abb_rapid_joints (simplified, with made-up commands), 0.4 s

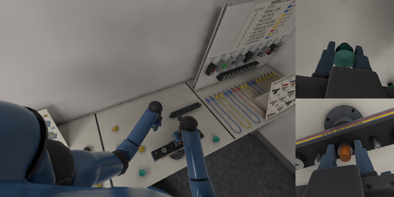R joints -24 5 103 0 -109 169, 429 -60 136, -1 0 -100, -58 82 1, 36. L joints -14 12 86 0 -98 -34, 500 116 91, 0 0 -100, -74 -68 0, 36. Torso joints 838. Base. Camera 102 24 908, 59 20 -78, 32 -95 0
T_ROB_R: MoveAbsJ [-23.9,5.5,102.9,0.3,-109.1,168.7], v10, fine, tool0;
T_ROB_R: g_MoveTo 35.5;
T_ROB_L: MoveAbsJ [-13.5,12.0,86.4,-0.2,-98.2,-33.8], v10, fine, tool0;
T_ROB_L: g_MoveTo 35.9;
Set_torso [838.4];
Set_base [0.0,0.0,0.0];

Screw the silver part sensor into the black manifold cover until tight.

T_ROB_R: MoveAbsJ [-24.0,5.5,102.7,-0.1,-109.1,145.8], v10, fine, tool0;
T_ROB_L: g_MoveTo 25.0;
Set_base [0.1,-0.1,0.0];
